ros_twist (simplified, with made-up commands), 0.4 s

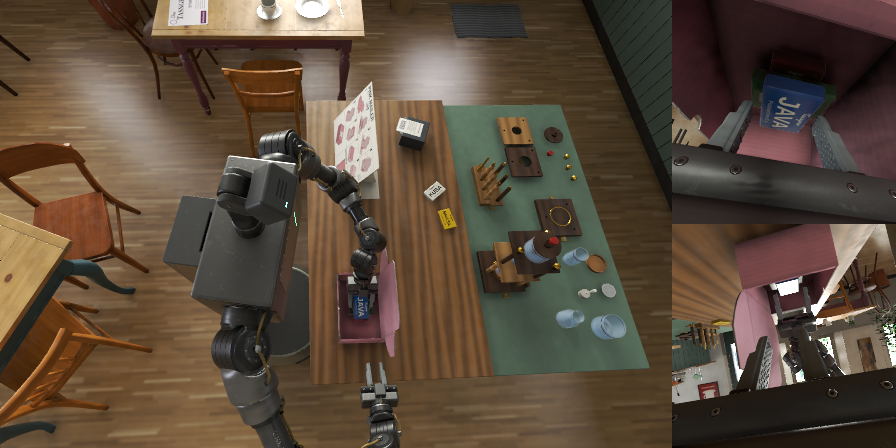R 425 -252 972, -14 86 -49, -99 -15 1, 29. L 373 -29 846, 8 -55 -83, 99 15 0, 68. Base. Camera 249 -296 2249, -1 38 -92, 99 12 4

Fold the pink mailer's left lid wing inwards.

right_twist: {linear: {x: 0.032, y: 0.054, z: 0.070}, angular: {x: 0.11, y: 0.02, z: 0.01}}
right_gripper: {position: 0.024}
left_twist: {linear: {x: -0.012, y: 0.165, z: 0.092}, angular: {x: -0.04, y: -0.05, z: 0.01}}
left_gripper: {position: 0.056}
cmd_vel: {linear: {x: 0.000, y: 0.000}, angular: {z: 0.000}}
